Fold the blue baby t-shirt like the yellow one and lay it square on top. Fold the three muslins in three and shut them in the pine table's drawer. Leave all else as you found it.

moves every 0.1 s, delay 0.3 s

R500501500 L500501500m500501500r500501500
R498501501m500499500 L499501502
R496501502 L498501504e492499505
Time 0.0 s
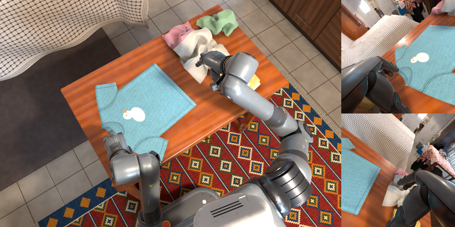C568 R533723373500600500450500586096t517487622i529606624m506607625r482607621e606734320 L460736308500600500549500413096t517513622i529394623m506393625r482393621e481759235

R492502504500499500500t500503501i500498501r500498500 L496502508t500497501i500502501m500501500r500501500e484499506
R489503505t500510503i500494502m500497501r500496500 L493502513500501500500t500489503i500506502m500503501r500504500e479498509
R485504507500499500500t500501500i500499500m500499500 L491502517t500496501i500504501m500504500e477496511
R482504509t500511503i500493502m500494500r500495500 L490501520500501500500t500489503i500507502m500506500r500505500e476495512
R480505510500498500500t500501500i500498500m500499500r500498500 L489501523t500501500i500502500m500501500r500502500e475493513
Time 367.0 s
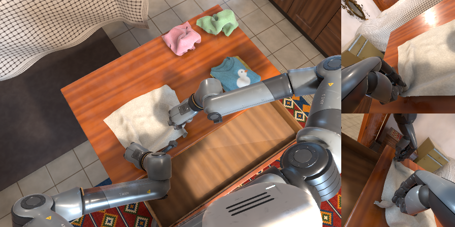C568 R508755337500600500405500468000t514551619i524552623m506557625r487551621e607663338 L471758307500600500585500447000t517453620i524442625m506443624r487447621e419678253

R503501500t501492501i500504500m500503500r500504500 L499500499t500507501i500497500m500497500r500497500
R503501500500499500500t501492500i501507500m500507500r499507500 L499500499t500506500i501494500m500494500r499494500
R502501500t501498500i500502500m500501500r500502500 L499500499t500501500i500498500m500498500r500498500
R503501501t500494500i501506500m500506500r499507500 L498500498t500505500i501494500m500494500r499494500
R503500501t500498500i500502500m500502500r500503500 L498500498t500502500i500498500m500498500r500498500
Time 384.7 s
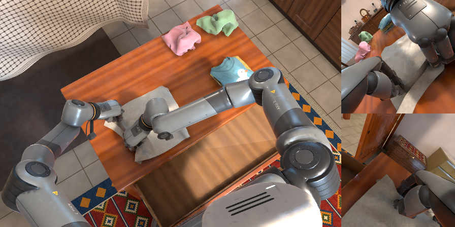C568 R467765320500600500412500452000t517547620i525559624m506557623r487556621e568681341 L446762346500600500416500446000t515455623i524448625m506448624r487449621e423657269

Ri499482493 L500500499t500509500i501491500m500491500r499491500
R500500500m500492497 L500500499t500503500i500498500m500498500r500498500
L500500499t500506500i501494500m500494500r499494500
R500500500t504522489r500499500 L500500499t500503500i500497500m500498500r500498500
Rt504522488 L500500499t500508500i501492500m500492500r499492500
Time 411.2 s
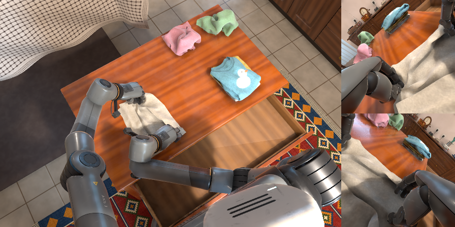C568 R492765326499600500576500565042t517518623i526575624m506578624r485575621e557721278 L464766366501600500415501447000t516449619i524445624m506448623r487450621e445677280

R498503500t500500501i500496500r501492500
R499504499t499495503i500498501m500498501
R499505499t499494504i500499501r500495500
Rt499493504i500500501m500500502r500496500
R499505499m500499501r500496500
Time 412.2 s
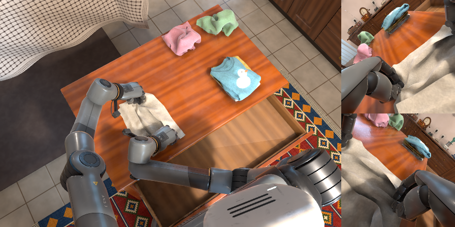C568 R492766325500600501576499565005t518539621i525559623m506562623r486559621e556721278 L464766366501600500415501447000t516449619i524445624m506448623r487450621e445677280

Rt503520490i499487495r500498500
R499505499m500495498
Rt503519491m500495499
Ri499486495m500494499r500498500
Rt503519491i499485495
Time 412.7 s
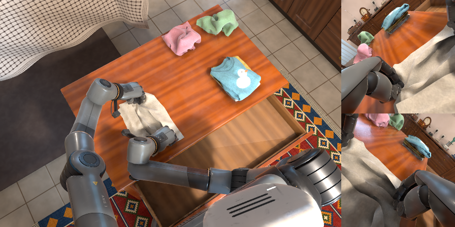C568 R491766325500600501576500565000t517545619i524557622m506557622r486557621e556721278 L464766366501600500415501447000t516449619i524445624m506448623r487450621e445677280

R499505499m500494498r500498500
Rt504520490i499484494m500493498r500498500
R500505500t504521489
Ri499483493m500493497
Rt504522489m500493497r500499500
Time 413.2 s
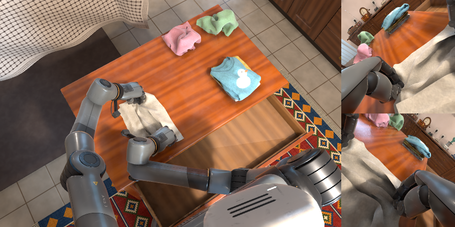C568 R490766325500600501576499565000t517545620i524557623m506556623r487555621e556721278 L464766366501600500415501447000t516449619i524445624m506448623r487450621e445677280

Rr500499500
R500504500 L499504500
R500503500r500499500e502500504 L499502500
R500501500499500500500 L499499500500500501500
R500498500m500492497 L500495501
R500497500 L501491501
Ri499482493 L500487500
Rt504523488 L500490500
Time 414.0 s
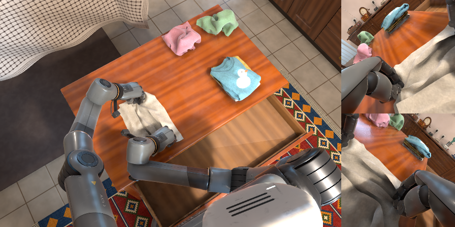C568 R490765325500600500576500566000t517545620i524557624m506556623r487552621e556721279 L464766366500600500415500447000t516448619i524445624m506448623r487450621e444676280

Rr500499500
Rm500492496
Rt504524488i499482492 Lr500499500
L500501500
Rr500499500
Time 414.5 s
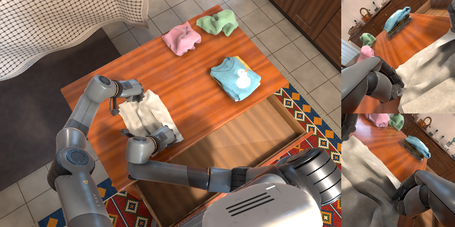C568 R490764325500600500576500565000t517545621i524556624m506555624r487552621e556721279 L464761366500600500415500447000t516448619i524445624m506448623r487450621e440671280

Lt504483490i499517492
Rm500491496 Lt503489493i499513494m500504498r500498500
L501500501t501503500i500505499m500499501r500496500
L502500501500500499500t499517503i500495501m500492502r499492500
Ri498481491 Lt499517504i500495502m500493503r500495500
L501501500t499520503i501491501m500489502r499492500
L501500500501500500500t500509502i500496501m500496501r500497500
L501500501t500508501i501494500m500494500r499493500
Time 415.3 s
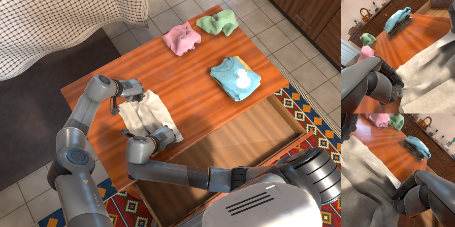C568 R490764325500600500576500565000t517546621i524556625m506555624r487550621e556721279 L465760366500600500415500447000t517452619i524444625m506447623r487445621e440670280

L501501501501500499500t500503501i500498500m500498500r500497500
L502501501t500505500i501495499m500494499r499494500
Lt501501500i500499499m500499499r500499500
L501502500t501505500i501495499m500494499r499494500
L502502500t501502501i500498500m500498500r500498500
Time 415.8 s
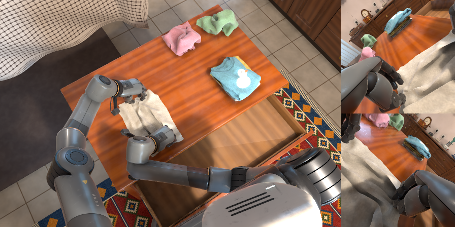C568 R490764325500600500576500565000t517546621i524556625m506555624r487550621e556721279 L465760366501600501415502447020t516472623i525434626m506435625r486436621e440670280

L502502500t500506501i501495500m500494500r499494500
L502503501t500502501i500498500m500498500r500498500
L502504501500500499500t500506500i501494500m500494500r499494500
Lt500501500i500499500m500499500r500499500
L502503501t500505500i501495500m500495500r499494500
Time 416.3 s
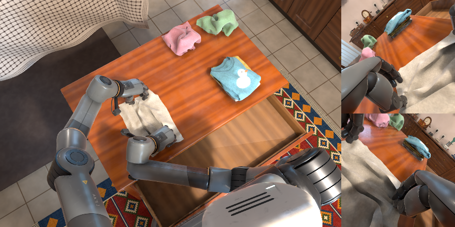C568 R490764325500600500576500565000t517546621i524556625m506555624r487550621e556721279 L466760366502600501415502447030t517477623i526430625m506430624r485430621e440671280

L502504501t500504500i500496500m500496500
L501504500
hold
hold
hold
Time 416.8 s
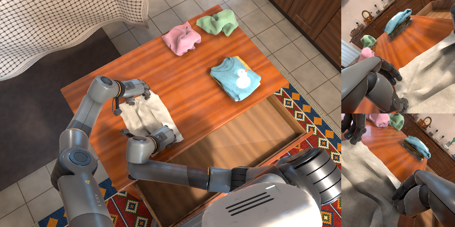C568 R490764325500600500576500565000t517546621i524556625m506555624r487550621e556721279 L467761367503600501415503447043t516483624i526423625m506423625r485423621e441672280

L500502500
L500503500
L500503500
L500503500
hold
hold
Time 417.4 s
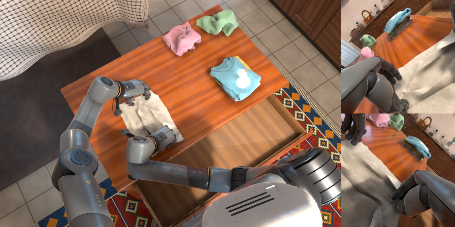C568 R490764325500600500576500565000t517546621i524556625m506555624r487550621e556721279 L467762367502600501415503447046t516484624i526422625m506422625r485422621e442673280

hold
L500502501
L500504501
L500505500
L501504500
L501504500
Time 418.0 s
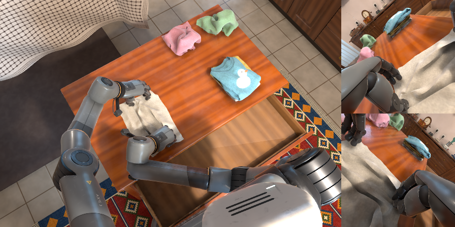C568 R490764325500600500576500565000t517546621i524556625m506555624r487550621e556721279 L467763367502600501415503447046t516484624i526422625m506422625r485422621e442674280

L500504501
L499504501
L500505500
L500505500t500499500i500502500m500502500r500502500
L499505500
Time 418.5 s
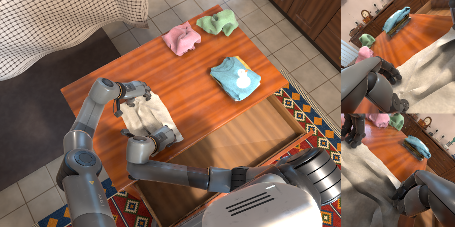C568 R490764325500600500576500565000t517546621i524556625m506555624r487550621e556721279 L467765367502600501415503447046t516484624i526422625m506422625r485422621e444675280

L499505500t500498500m500501500r500505500
Lt501487498i499507498m500503499r501506500
L499505499t502475494i499513497m500506498
Lt503465490i499518496m500509498
L499504500t503473491i499515496m500509498r500503500
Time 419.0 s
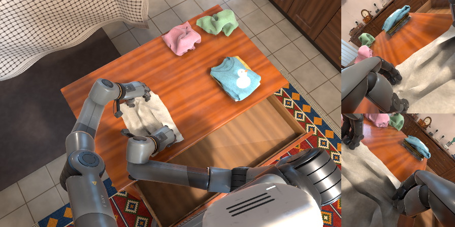C568 R490764324500600500576500565000t517546621i524556625m506555624r487550621e556721279 L467766367502600501415503447043t517483623i526424625m506423625r485424621e445677280

Lt502486495i499511497m500508499r500505500
L498503499t501494499i499508499m500506500r501507500
Lt500499501i500506500r501506500
L498504499m500502501r500505500
L498506499t500502502i500505499r500505500
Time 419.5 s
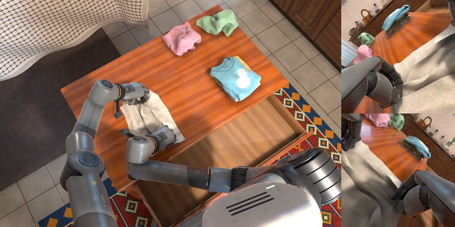C568 R490764325500600500576500565000t517546621i524556625m506555624r487550621e556721279 L467767366502600501415503447000t519453616i525439622m506435622r485431621e445678280

L498506499t500503502i500504499
L498505499t500504502i500503500m500500501r500503500
L497505498t500497499i500505499m500502500r500502500
Lt501493498i500506499m500503500
Lt502484493i499511496m500505498r500502500
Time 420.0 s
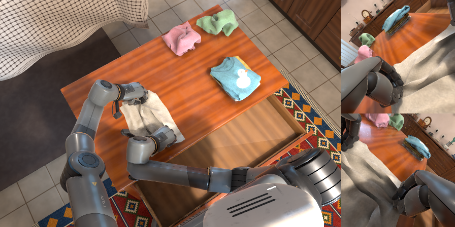C568 R491764324500600500576500565000t517546621i524556625m506555624r487550621e556721279 L466766366503600502415503447000t518456619i525441623m506438623r486440621e445678279

L498505499t503480491i499514495m500506498
L497505498t503480490i499515494m500506498r500502500
Lt503479490m500506498
L497506499i499516494m500506498r500502500
L497506499i499517494m500507498
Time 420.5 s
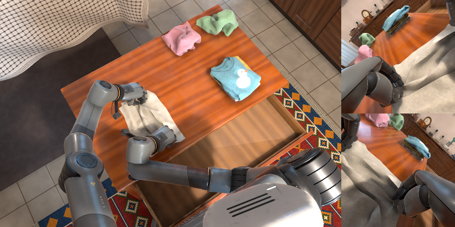C568 R491764324500600500576500565000t517546621i524556625m506555624r487550621e556721279 L466766366503600502415503447000t518456620i525442623m506441622r487443621e444677279

L497505499t503479489
Lt504479489i499518493m500507497r500501500
Lt504478489m500507497r500502500
Li498518493
hold
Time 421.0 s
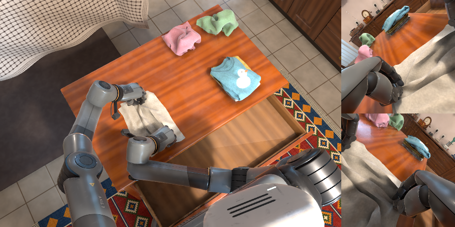C568 R491764324500600500576500565000t517546621i524556625m506555624r487550621e556721279 L465766365503600502415503447000t517455620i525442624m506443623r487445621e443677279

Lm500508497
Li498519492
L498505499t504477488
R500500501500498500500 L499503499r500501500
R500498501500497499500 L499500500500500501500
R501496501501496499500e502501499 L499496500
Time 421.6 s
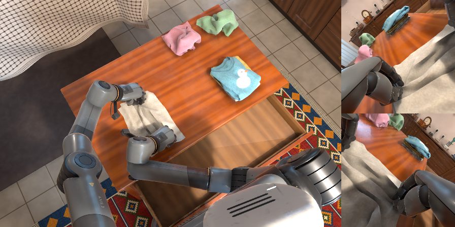C568 R491764324500600500576500565000t517546621i524556625m506555624r487550621e556721279 L465766365503600502415503447000t517455620i525442624m506443624r487447621e443677279

R502494502501495499500e504501498 L499492500499499501500
R503492502500494499500e506501500 L500489500
R503490502500493499500e507501501 L500487500500498501500
R504489503500493500500e507501501 L499486500500497501500
R503488503500494500500e506501500 L498486500500497500500i498519492
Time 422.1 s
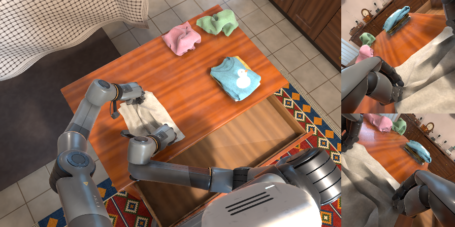C568 R491761325501600501570499571000t517546621i524556625m506555624r487550621e557721278 L464763365502600501416502446000t517455620i524442624m506443624r487448621e440673279

R504488503500495500500e505501499 L498488499500497500500
R504489503500496500500e504501499 L498489499500497500500m500508496
R504491502501497500500e503501498 L499491499500497500500
R503493502500497499500e502500498 L499493499500497499500
R502495501e500500499 L499496500
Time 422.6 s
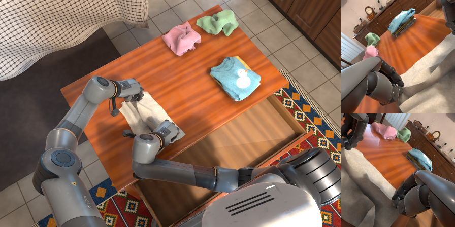C568 R493754327501600501562499579000t516546621i524556624m506555624r487550621e561722278 L464756365500600501419501442000t516455620i524442625m506443624r487448621e434665278

R500497501500499500500e500500499 L500498500500499500500
hold
R500501500
L500501500
hold
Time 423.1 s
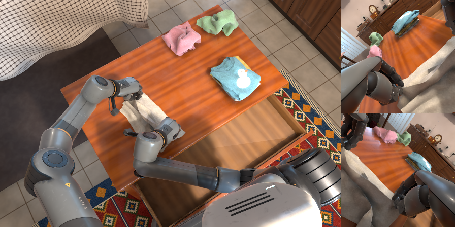C568 R494751328501600501559498581000t516546621i524556624m506555624r487550621e562722278 L463752364501600501421501438000t516455620i524442625m506443624r487448621e431661277

hold
hold
R500501499
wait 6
R501499501 L499499500500499500500
R502496501500498500500 L499496499500498500500
R504493502500497501500 L498493499500497500500
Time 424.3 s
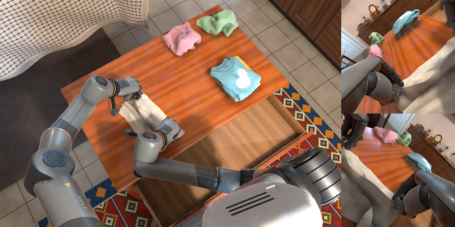C568 R494751327501600501559498581000t516546621i524556624m506555624r487550621e562722277 L463752364501600501421501438000t516455620i524442625m506443624r487448621e431661277

R505491503500496501500 L498490498500495500500
R506489505500495500500 L498487498500494500500
R507486505499494500500e505501501 L497484497499493500500
R507485506499493500500 L497483496499492500500
R507485506500493500500 L497483496500491500500
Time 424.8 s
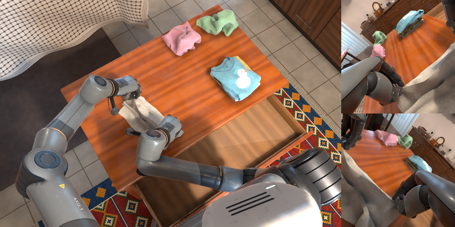C568 R496747329500600501554499584000t516546621i524556624m506555624r487550621e564722278 L462748364501600501425501434000t516455620i524442625m506443624r487448621e429657276

R507485507500493500500 L497484496500491500500
R507485507500493500500 L497484496499491500500
R507485507500492500500 L497485495499490500500
R506486506500492500500 L497485494500490500500
R506486507500492500500 L497485493500490500500
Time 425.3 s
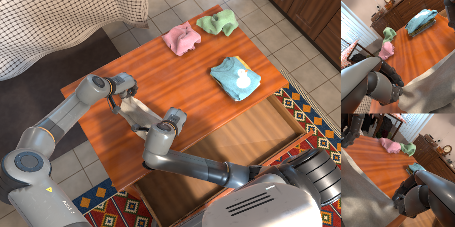C568 R500738332500600500543500590000t516546621i524556624m506555624r487550621e568723280 L461738361500600500437500422000t516455620i524442625m506443624r487448621e425646273

R506486508500492500500 L497486493500490500500
R506486508500492500500 L497486493500490500500
R506486508500492500500 L497486492500489500500
R505486509500491500500 L498486491500489500500
R505487509500491500500 L498487490500489500500
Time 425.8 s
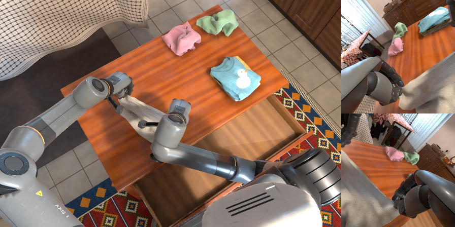C568 R503730336500600500528500596000t516546621i524555624m506555624r487550621e572722284 L459730358500600500453500411000t516454620i524443625m506443624r487448621e423633270

R505487509500491500500 L499487490499489501500
R504488509500491500500 L499488490499489501500
R504489508500491500500 L499488491500489500500
R503489508500491500500 L500489491500489500500
R502490508500491500500e504497512 L501490491500489500500
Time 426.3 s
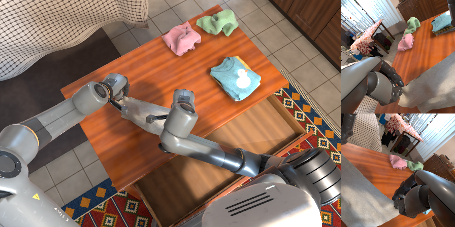C568 R506722341500600500512500599000t516546621i524555624m506555624r487550621e575722289 L457722353500600500473500404000t516454620i524443625m506443624r487448621e426618267

R502491508500492500500 L501491491500489500500e508482493
R501492507500492500500 L501492491500489500500
R500492507501491500500 L500494489500489500500e506485493
R500492507501491500500 L501493491500489500500e506486494
R501492507500491500500 L502493491500489500500e506487493
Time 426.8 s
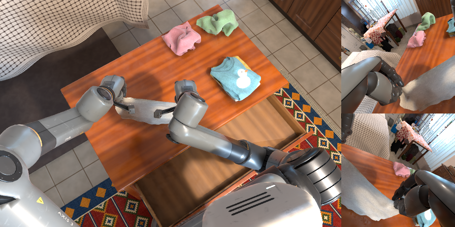C568 R507716346500600500495500600000t516546621i524555624m506555624r487550621e578720294 L457716347500600500495500400000t516454620i524443624m506443623r487448621e432606265

R501493507500491500500 L503493490500489500500e506488493
R500493508500491500500 L503493490500489500500e505489493
R499493508500491500500 L503493490500489500500e503491493
R499494508500491500500 L503495489500489500500e500493493
R498495507500491500500 L503495490500489500500e498495493
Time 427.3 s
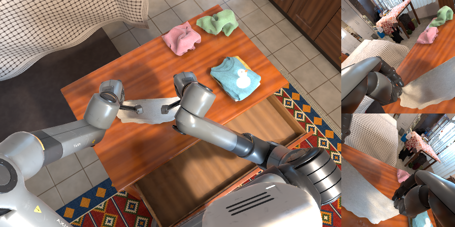C568 R508711349500600501478499597000t516546621i524555624m506556624r487550621e579719298 L458711342500600500516500401000t515454620i524443624m506443623r487448621e434600261

R498496507500491500500 L503495490500489501500e497497493
R498496508500491500500 L504496489499490501500e496499493
R498496507500492500500 L505496490499490500500e495501493
R498497506500493500500 L504497491500491500500e496501495
R498498505500494500500 L503499492500493500500e497500497
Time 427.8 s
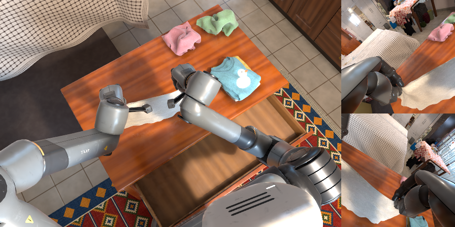C568 R507708354500600500461500592000t515546621i524555624m506556624r487550621e580717302 L459708336500600500537500407000t515454620i524443624m506444623r487448621e433598257

R499499503500495501500 L502500495500495500500e497501498
R499500502500497500500 L502500497500496500500e496502498
hold
hold
hold
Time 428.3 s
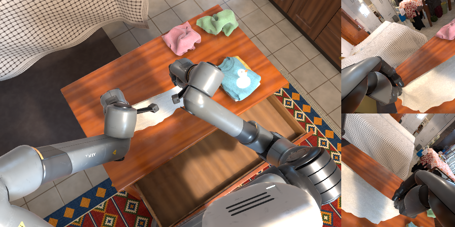C568 R506706356499600500451500587000t515546621i524554624m506556624r487550621e580716304 L461706332500600500549500413000t515454620i524443624m506444623r487448621e430600256

hold
hold
hold
B493500500
B480500500
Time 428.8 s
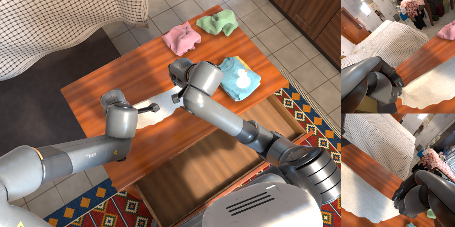C568 R505706357500600500450500587000t515546621i524554624m506556624r487550621e580716305 L461706332500600500550500413000t515454620i524443624m506444623r487448621e430600256

B465500500
B454500499
B446500499
B443500499
B444500500
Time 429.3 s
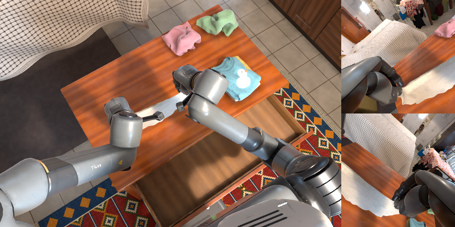C568 R510707348500600500450501587000t515546621i524554624m506556624r487550621e584716298 L466707323500600499550499413000t515454620i524443624m506444623r487448621e434600248

B449500500
B459500500
B472500500
B487500500
hold
